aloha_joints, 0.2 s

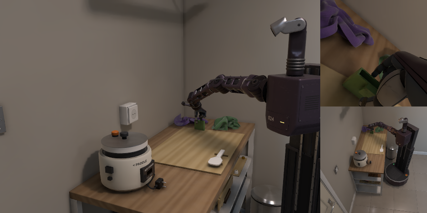R joints 42 91 -99 38 -83 60 -79, 80 -765 71, 0 0 -100, -83 -56 0, 27, tips 12 12 104, 13 66 105, 5 36 62, -8 33 56, -18 33 50. Torso joints 690. Base. Camera 885 843 588, -31 -93 -22, -95 32 -3
[0.741, 1.595, -1.721, 0.667, -1.454, 1.048, -1.377, 0.33, 0.012, 0.012, 0.104, 0.013, 0.066, 0.105, 0.005, 0.036, 0.062, -0.008, 0.033, 0.056, -0.018, 0.033, 0.050, 0.690, 0.000, 0.000, 0.000]

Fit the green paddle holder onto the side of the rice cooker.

[0.745, 1.599, -1.716, 0.679, -1.466, 1.051, -1.367, 0.33, 0.013, 0.012, 0.104, 0.013, 0.066, 0.105, 0.005, 0.037, 0.063, -0.008, 0.034, 0.056, -0.017, 0.033, 0.050, 0.690, 0.000, 0.000, 0.000]
